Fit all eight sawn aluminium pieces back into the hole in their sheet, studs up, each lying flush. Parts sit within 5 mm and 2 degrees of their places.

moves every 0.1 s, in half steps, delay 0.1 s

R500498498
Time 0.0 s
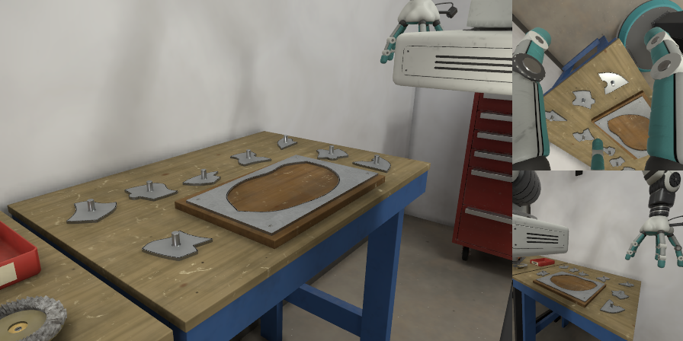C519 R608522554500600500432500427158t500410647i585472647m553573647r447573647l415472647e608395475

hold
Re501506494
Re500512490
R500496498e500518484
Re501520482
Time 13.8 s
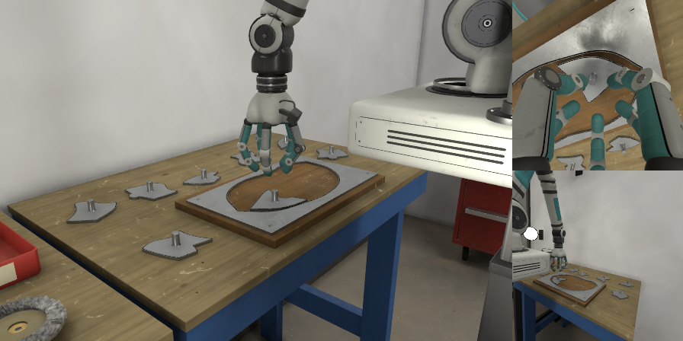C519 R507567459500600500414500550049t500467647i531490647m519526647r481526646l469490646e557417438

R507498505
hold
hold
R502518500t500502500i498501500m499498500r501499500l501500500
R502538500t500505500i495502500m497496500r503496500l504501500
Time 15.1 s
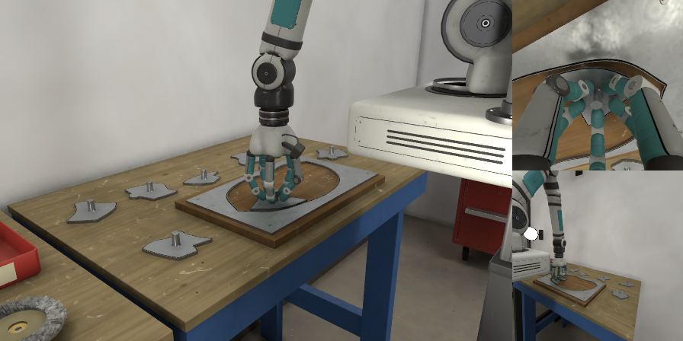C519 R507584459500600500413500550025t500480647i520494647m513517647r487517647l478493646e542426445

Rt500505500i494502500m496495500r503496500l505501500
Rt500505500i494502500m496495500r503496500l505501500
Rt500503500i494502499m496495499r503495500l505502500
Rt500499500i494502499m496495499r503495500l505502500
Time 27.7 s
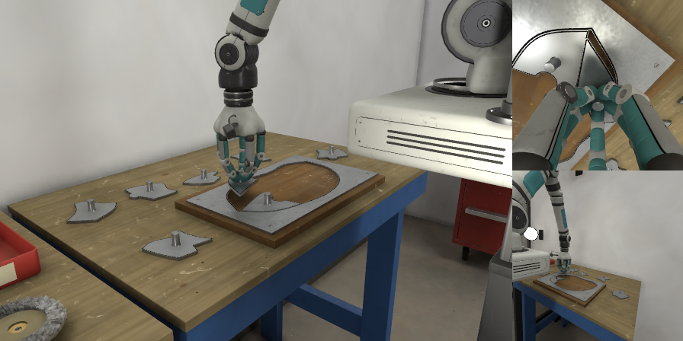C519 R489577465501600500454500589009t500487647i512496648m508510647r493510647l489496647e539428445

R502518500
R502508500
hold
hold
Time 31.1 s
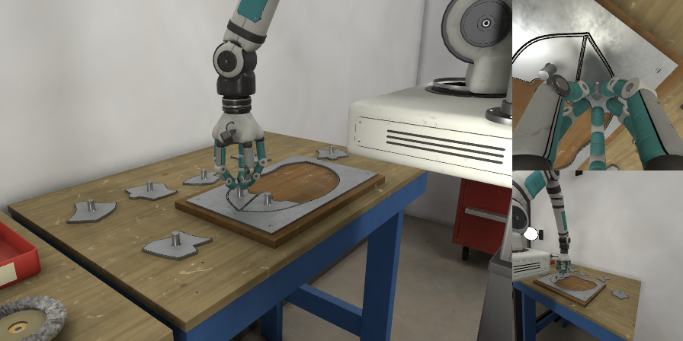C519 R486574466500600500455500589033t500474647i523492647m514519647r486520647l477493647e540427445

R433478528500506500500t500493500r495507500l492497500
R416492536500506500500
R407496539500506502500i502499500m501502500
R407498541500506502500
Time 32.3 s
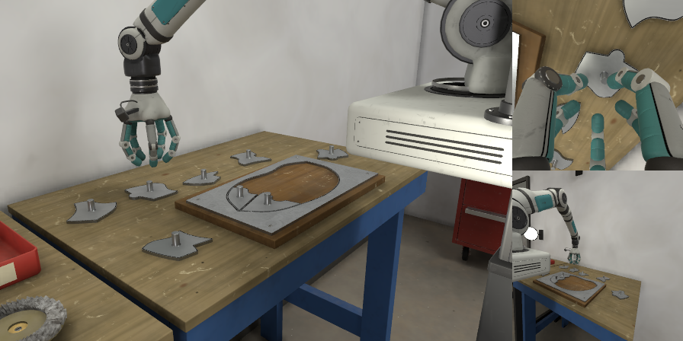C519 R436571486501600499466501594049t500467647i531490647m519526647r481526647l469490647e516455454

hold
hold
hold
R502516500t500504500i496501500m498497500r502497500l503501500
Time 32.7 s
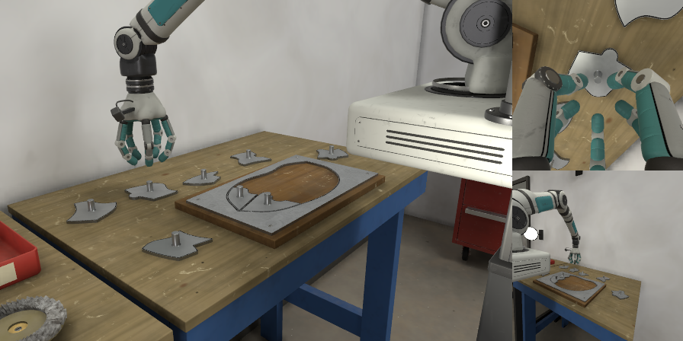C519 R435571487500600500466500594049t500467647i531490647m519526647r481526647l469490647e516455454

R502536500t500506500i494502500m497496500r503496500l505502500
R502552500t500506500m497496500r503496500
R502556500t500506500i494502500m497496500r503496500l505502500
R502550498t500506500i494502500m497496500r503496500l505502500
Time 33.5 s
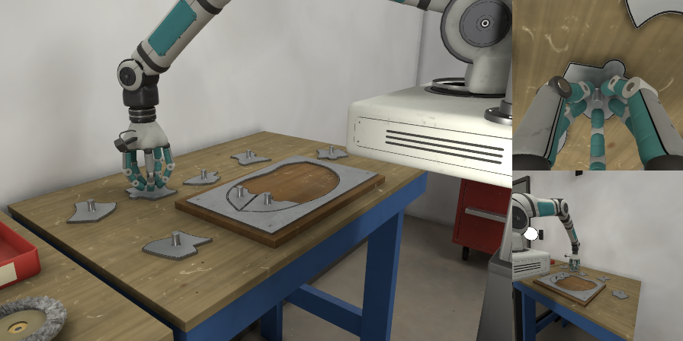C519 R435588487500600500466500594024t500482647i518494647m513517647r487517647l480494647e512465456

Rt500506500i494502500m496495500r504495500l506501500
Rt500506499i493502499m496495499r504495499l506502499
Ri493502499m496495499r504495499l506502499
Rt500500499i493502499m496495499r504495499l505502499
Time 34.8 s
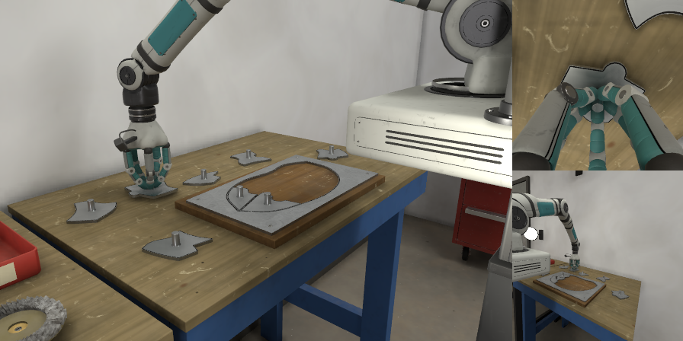C519 R435585487500600500466500594010t500489646i511496647m508511646r491511646l487496646e513463456

R540432492
R567440486t500507496i488504493m493491494r507491494l509503495
R590458481500502500500t500508496i487504492r508490493l510503494
R607478478500504500500t500509496i486504492m492490493r508489493l511503494
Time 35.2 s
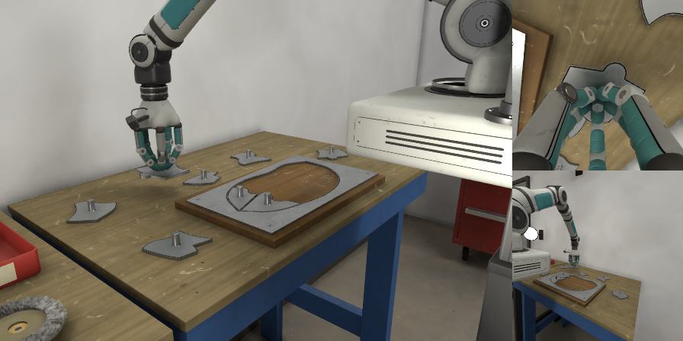C519 R448573484500600500467500594010t500489646i511497647m508511646r492511646l488496646e522447453

R613492477
R615498473500502498500
R617498473500502498500t500508495m493490493l511504494
R617498473498504500500
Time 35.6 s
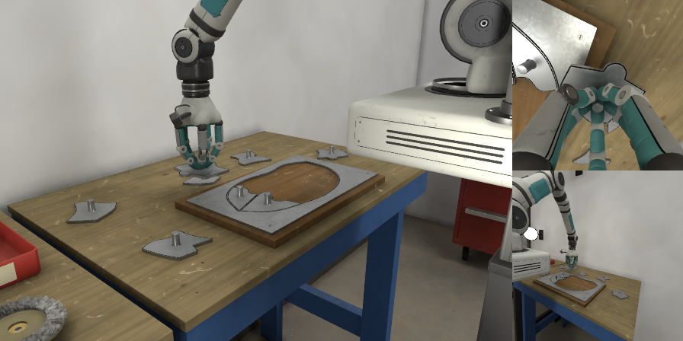C519 R476572478500600500469500595009t500489646i511497647m507511646r491511647l488496646e534433450

R617498475
R617498475500502498500
R617498475500502498500
R613498473500504500500
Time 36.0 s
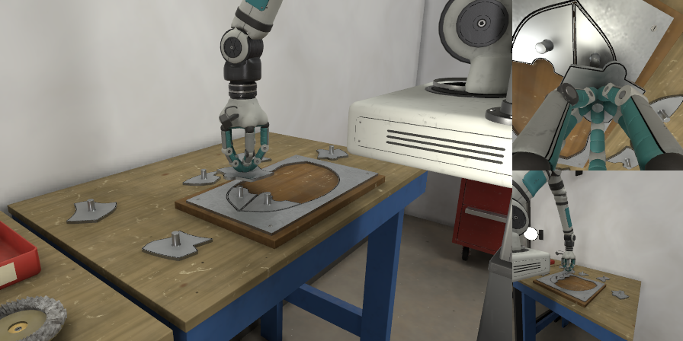C519 R498573473500600500471500596009t500489646i511497647m508511646r491511647l488496646e547424447

R607500476
R588506481500502498500
R565516487
R538526492
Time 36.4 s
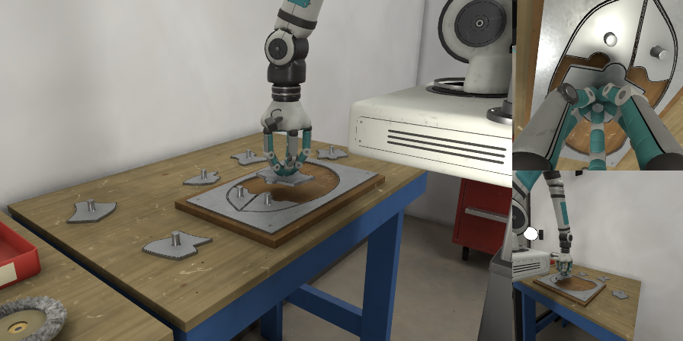C519 R517574468500600500473500596009t500489646i511497647m508511646r491511647l488496646e554420446

R517530496
R506526499
R504518501t500509495r509489492l510504494
R504508501
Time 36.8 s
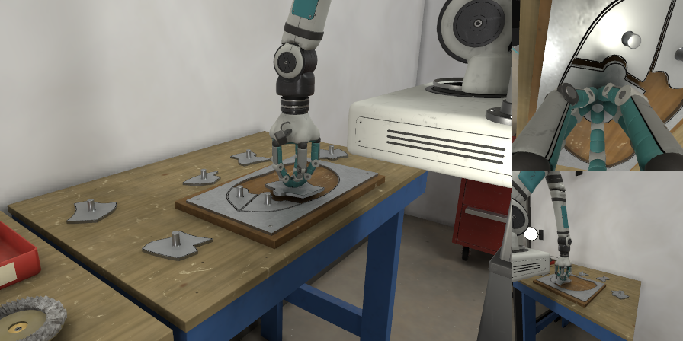C519 R518580468500600500473500596009t500489646i511497647m508511646r492511647l488496646e550423449

hold
R502498500
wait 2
R502500500
R500504500500502500500
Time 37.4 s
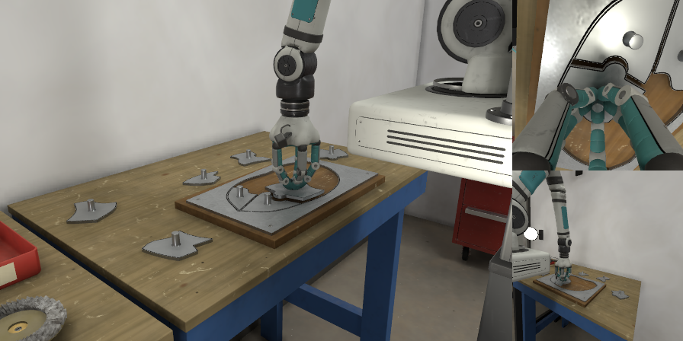C519 R518581468500600500473500596009t500489646i511497647m508511646r492511647l488496646e549423449

R500508500
R502508500
R502504498
R500502498m492491494l509504495
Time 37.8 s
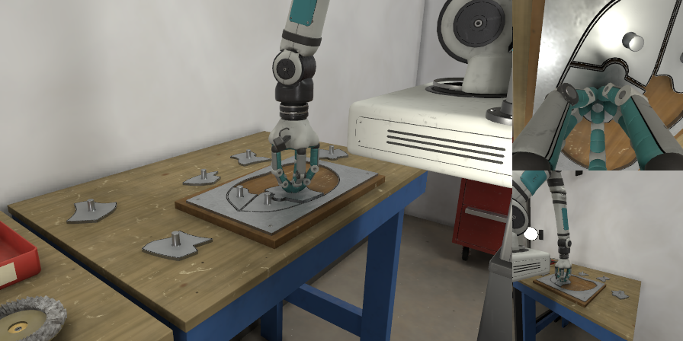C519 R518583468500600500474500596009t500489646i511497647m508511646r492511647l488496646e547424450

R502502498
R502502498
hold
hold
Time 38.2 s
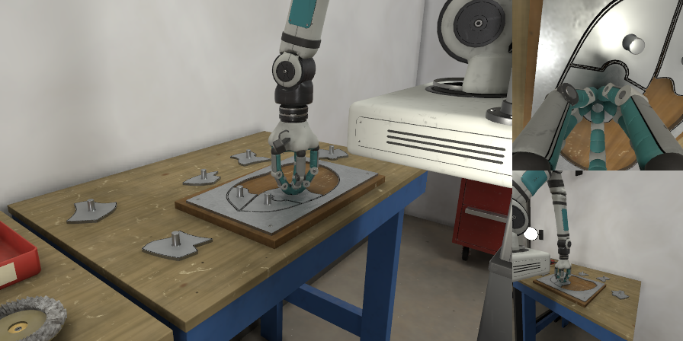C519 R518584468500600500474500596010t500489646i511497647m508511647r491512647l487496647e547425450

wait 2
Rt500507496i490502494m494493495r507491494l507503496
R504498501t500502499i496501498m498498499r502497498l502501499
Rt500499500i501500500m500501500r500501500l499500500
hold
R502496500t500499500i501500500m500501500r500501500l499500500
R502494500m501501500
R502480500t500497499i503499499m502502499r498502499l497499499
R504466503t500493499i507497499m504505499r496505499l494498499
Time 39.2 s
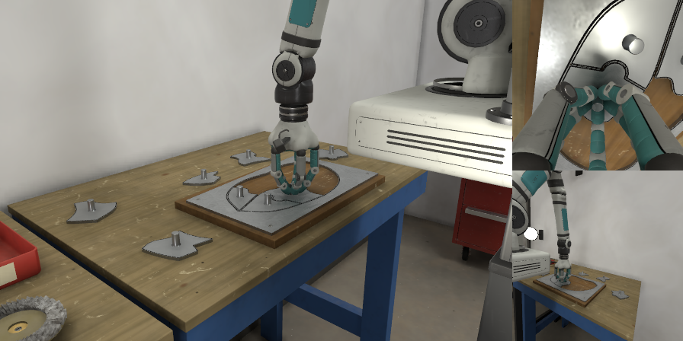C519 R518582468500600500474500596015t500487646i513496647m509513647r490514647l485496647e548424449

R505450519500506502500t500490500i510496500m505507500r495507500l491497500
R510446538500510500500t500489501i512496500m507509500r494509500l489496501
R525460560500518500500t500489500i512496500m507509500r493509500l489496500
R542480581500524500500t500490500i510497500m506507500r494508500l491497500
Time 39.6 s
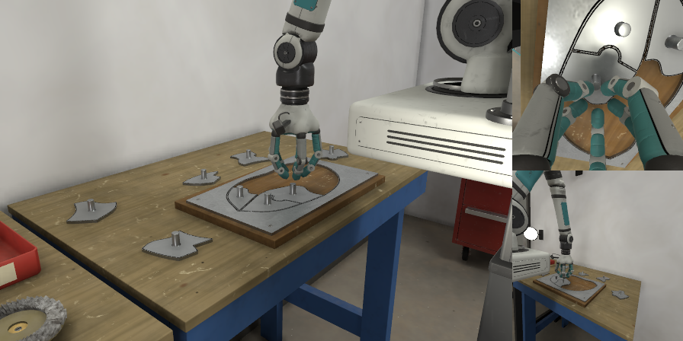C519 R520572475500600500481500598037t500474646i525492646m516522646r484522646l474492646e558419447

R550492601500530500500r497504500
R550496613500534500500
R551500617500534498500
R551500619500534498500
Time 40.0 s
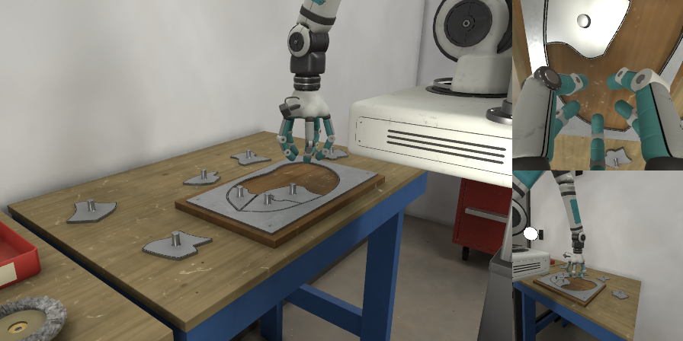C519 R530571499500600499505501600049t500467646i531490647m519526646r481526646l469490646e563421458

R551500619502534500500
R551500617502534500500
R551500617502534498500
R551500619502534498500
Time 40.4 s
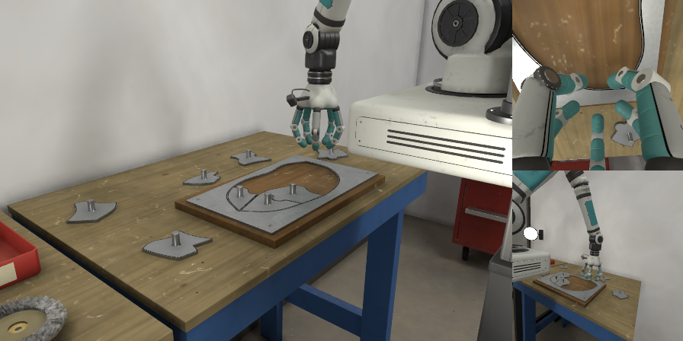C519 R540571521499600499527501596049t500467646i531490647m519526646r481526646l469490646e567426470

R549500617502534498500
R549498615500534500500
R545498604500530500500
R539500589502526498500
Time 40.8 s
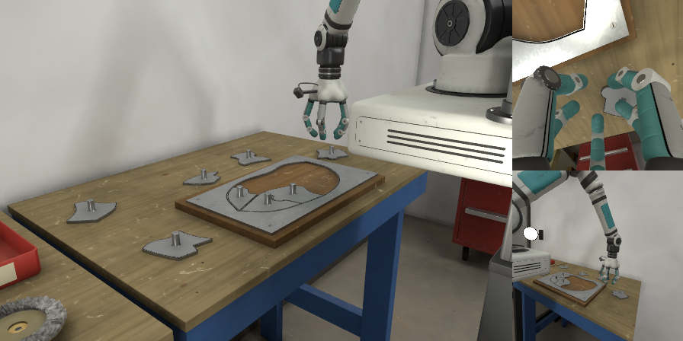C519 R550571547499600499551501586049t500467646i531490647m519526646r481526646l469490646e571434483

R527500561502518498500
R517498535502512500500
R506496515
hold
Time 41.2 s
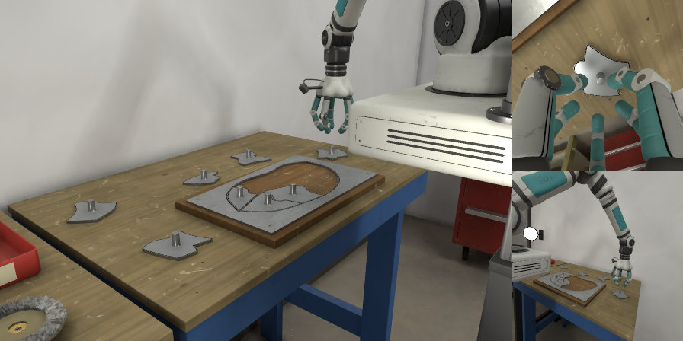C519 R555571559499600499561501579049t500467646i531490647m519526646r481526646l469490646e573438487

R500498498
hold
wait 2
R501498496
R499498496
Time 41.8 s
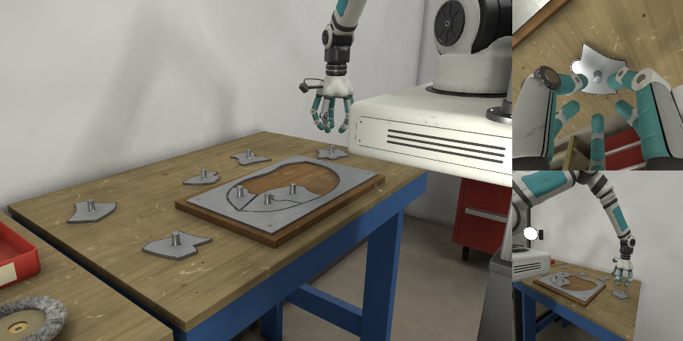C519 R555571559500600500561500579049t500467646i531490647m519526646r481526646l469490646e573438487

hold
hold
hold
R502518498t500503500i496501500m498498500r502498500l503501500
R502538498t500504500i495502500m497496500r502497500l504501500
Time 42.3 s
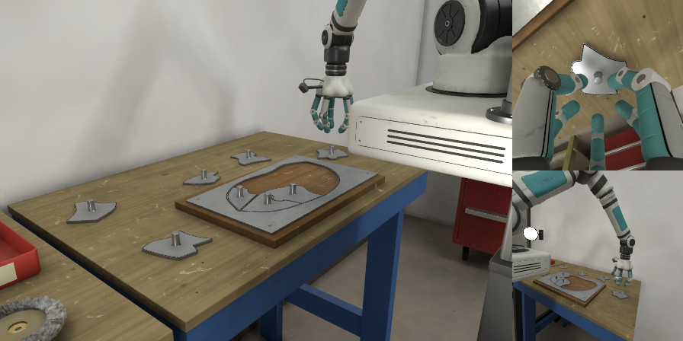C519 R555572559500600500561500579049t500467646i531490647m519526646r481526646l469490646e573439488

R500552498t500504500i495502500r502497500l504501500
R500554498t500504500i495502500m497496500r502496500l505501500
R500550498t500504500i495501500m497496500r502496500l504501500
R500538498t500504500i495501500m497496500r503497500l504501500
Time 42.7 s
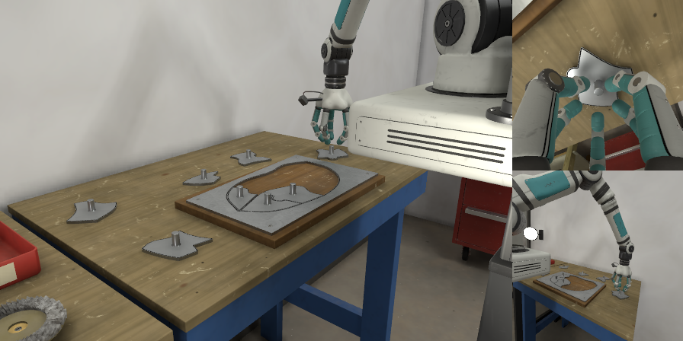C519 R555583559500600500561501579039t500473646i525492647m516522647r483522646l474491647e571445493

R500524498t500504500i495502500m497496500r503497500l505502500
R502512498t500504500i495502500m497496500r503497500
R502504498t500504500i494502500m497496500r502496500l505502500
Rt500504500i494502499m497496500r503496500l505502500
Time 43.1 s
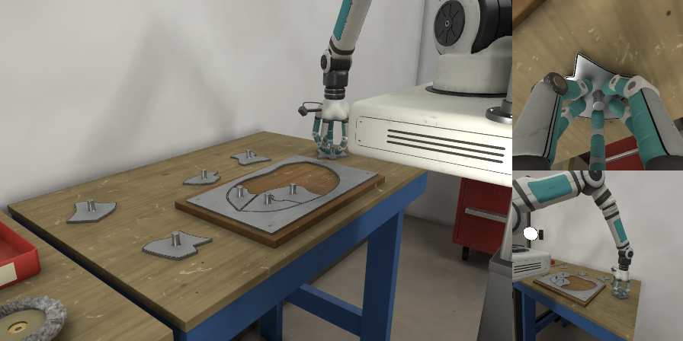C519 R555588559500600500561500579028t500478646i519494647m513517647r487519646l479493647e571447495

Rt500504500i494502499m497496500r503496500l505502500
Rt500504500i495502500m497496500r503496500l505502500
Rt500504500i495501500m497496500r503496500l505501500
Rt500504501i501500500m496495500r503496500l505501500
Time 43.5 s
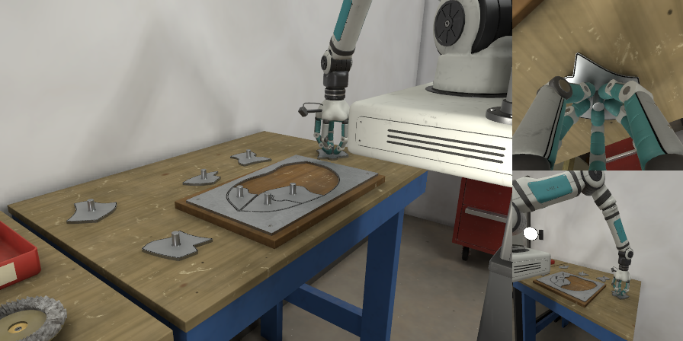C519 R555588559500600500561500579018t500483646i514496647m509513647r490514647l484495647e571447495

Rt500504501m496495500r503496500l506502500
Rt500505500m499499499r503495500l501500499
Rt500506500r502497500
R500500498t500504498i495501498m495494496r503496497l507503497
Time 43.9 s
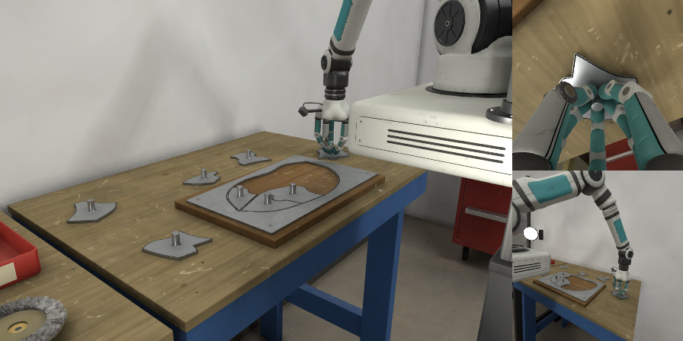C519 R555588559500600500561500579011t500487648i515496647m508511648r492511648l486495647e571447495

Rt500506495i490503495m491489493r506492493l512504494
Rt500509494i487504493m489486491r508488491l515505493
R500490498t500509494i489504494l513505492
R500474498t500508496i492503496m491490493r506491494l511505494
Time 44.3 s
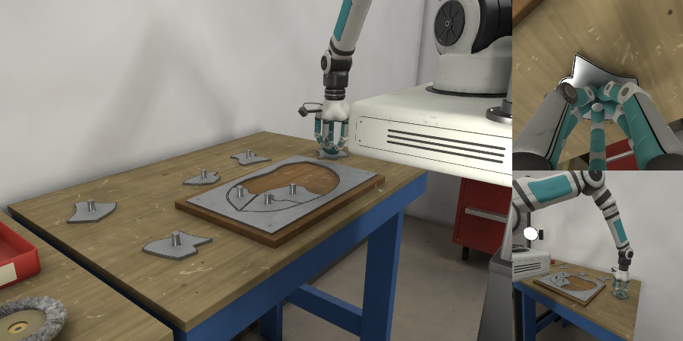C519 R555588559500600500561500579009t500487647i512496646m507510647r493510647l488496647e571447495

R495454491500494500500t500506496i494503496m493491494r505493495l509504494
R487434478500482500500l509504495
R472436459500466500500t500507496i492503496m492490493r506492494l511504494
R457450439500448500500t500508495i491504495m490489492r507491493l512505493
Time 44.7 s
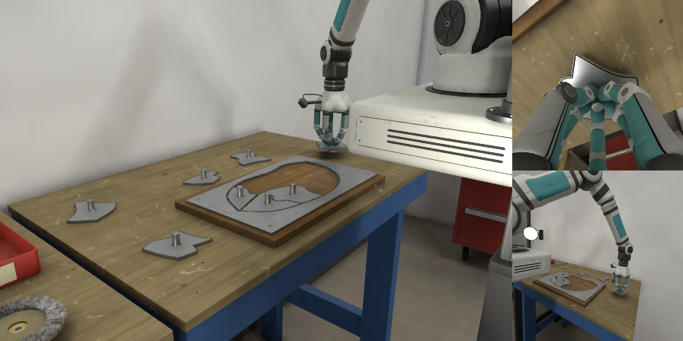C519 R553578556500600500553500585009t500487646i512496646m508510647r493510647l488496647e571439487

R445470423500434500500t500509495i490504494m490488491r507490492l513505492
R438486414500426500500
R435496409500422500500r507490493
R435498407500422500500m490488492
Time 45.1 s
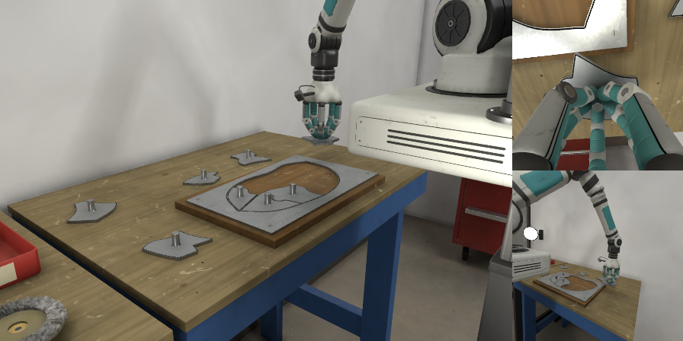C519 R541573539500600500505500600009t500487646i512496646m507510647r493510646l488496647e565431477

R435498407498422500500
R437498410498422500500
R437498410498422500500
R435496409500422502500
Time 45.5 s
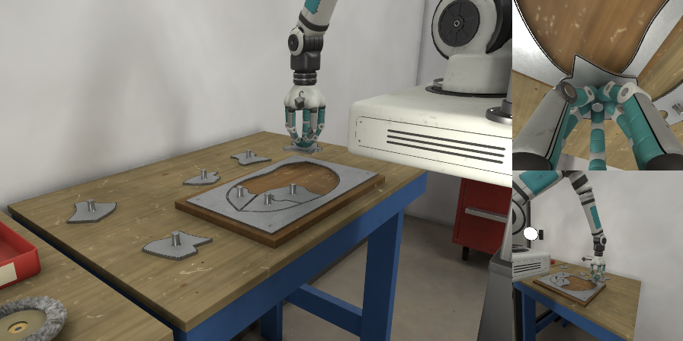C519 R526573519501600500448500586009t500487646i512496646m507510648r492510646l488496647e558427467

R435498409500420502500
R437498410498420502500
R438498412498422500500
R440498414498426500500
